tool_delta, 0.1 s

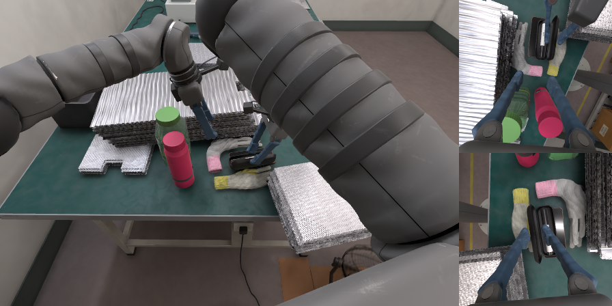R 77 561 470, -36 93 -8, -22 0 98, 28. L -59 458 494, 26 97 4, 16 0 -99, 56. Camera 643, 0 76 65, 100 0 0

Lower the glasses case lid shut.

R501511499500500500500 L500500500
